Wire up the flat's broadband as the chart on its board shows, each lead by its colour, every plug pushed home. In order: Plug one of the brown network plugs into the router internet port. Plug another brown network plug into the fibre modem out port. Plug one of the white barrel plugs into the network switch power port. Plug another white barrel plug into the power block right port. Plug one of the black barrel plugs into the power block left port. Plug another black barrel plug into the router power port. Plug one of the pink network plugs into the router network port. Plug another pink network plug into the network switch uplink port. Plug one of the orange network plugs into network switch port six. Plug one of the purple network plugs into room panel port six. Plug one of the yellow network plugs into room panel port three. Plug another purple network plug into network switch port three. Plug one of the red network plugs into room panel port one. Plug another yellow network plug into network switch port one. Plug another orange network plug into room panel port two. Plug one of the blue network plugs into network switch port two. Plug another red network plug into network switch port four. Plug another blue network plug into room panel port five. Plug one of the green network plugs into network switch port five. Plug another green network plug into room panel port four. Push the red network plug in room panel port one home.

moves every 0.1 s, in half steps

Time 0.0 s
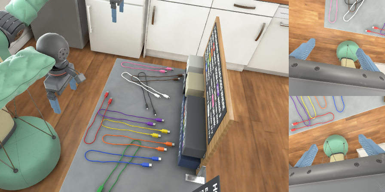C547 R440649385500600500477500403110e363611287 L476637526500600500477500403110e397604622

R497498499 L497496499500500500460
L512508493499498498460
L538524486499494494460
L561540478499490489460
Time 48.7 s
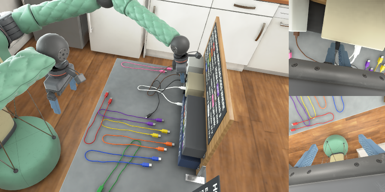C547 R440649385500600500477500403110e363611287 L566691467526596496483500401011e456621552

L500498500498500496500
hold
L494486501499502498500
L485460501499506498500
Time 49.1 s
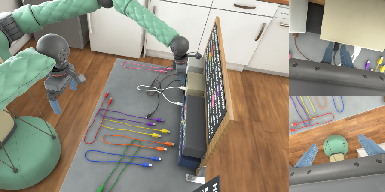C547 R440649384500600500477500403110e363611287 L566692467527596495483500401020e456621553

L470446496500516496506
L452458483499532494500e491490521
L440486474498546492500e491504530
L439504467496554493500e495520532
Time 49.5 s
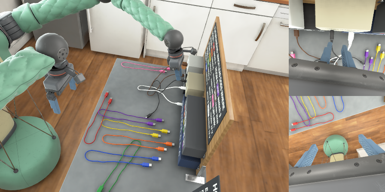C547 R440648385500600500477500403110e363611287 L559684465529595490467500405026e452617560

L437514464493560492500e499534532
L439516463492566490500e500546534
L434516463491574491500e502556533
L435516460489580492500e504562528
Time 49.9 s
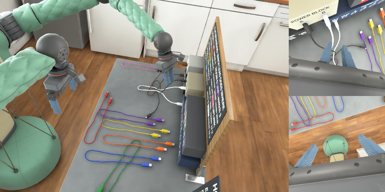C547 R440649385500600500477500403110e363611287 L547687457527592473430500429026e450624570

L439518460487582493500e509568516
L445530462486582496500e515580503
L453540460486582496500e522582486
L463550461486578499500e529582466
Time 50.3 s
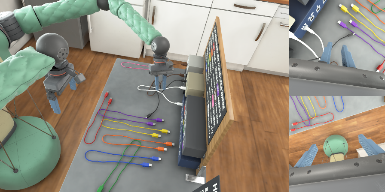C547 R440648385500600500477500403110e363611287 L534693448507588453401500486026e452637573

L472554461487570501500
L474558462489564501500
L477556462491556500500
L479554466492548502500e526556435
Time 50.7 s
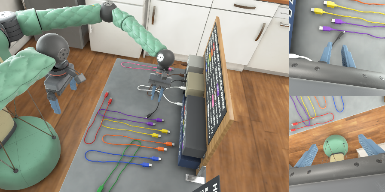C547 R440649385500600500477500403110e363611287 L529705440483584448405500532026e457652565

L482546471493538504500
L489524483496522502500
hold
hold
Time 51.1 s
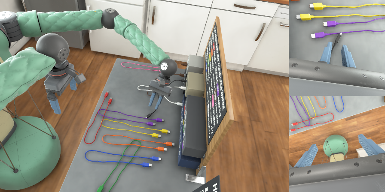C547 R440649385500600500477500403110e363611287 L527712436472582450412500548026e459657559

hold
L491512491
L485526481
L482536476
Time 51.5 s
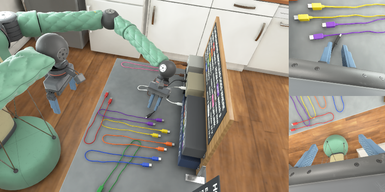C547 R440649385500600500477500403110e363611287 L525715434472582450412500548026e459658558

L487532480
L490524485
L492514490
L494506494e503506485
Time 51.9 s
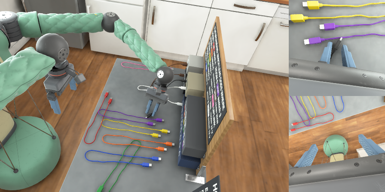C547 R440649385500600500477500403110e363611287 L523721430472582450412500548026e460661557

hold
L498496501
L496496502500500500474
hold
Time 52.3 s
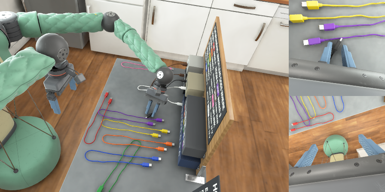C547 R440649385500600500477500403110e363611287 L523721430472582450412500548026e460660557

hold
hold
hold
hold
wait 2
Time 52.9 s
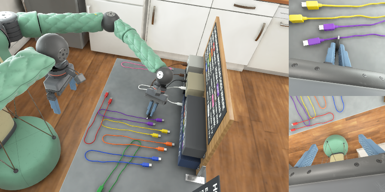C547 R440649385500600500477500403110e363611287 L523721430472582450412500548011e460660557

L500474504500498500500
L500448509500492500500
Re512506505 L501426515499480498500e494470519
L501418522499468498500e489458534
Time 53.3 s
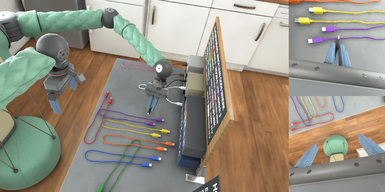C547 R440649385500600500477500403110e363611287 L524711432478582447408500539011e459656560

L503416530500460500500e485458540
L504420537500456500500e481460545
L507430546498452501500e474456553
L508444557500448500500
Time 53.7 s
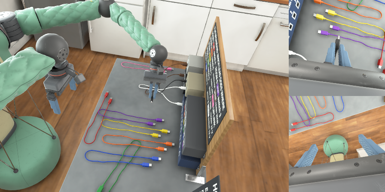C547 R440649385500600500477500403110e363611287 L525696440496582443400500507011e453646572

L511452569500442500500
L510464577500440500500
L513478582500436500500e461464558
L512484580500434500500e464462547
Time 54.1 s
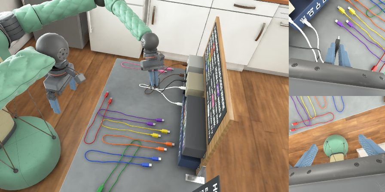C547 R440648385500600500477500403110e363611287 L528690456521582446407500464011e444636587

L512484580500432500500e464460543
L513486582500430500500
L519484581500434500500
L525486578500438500500
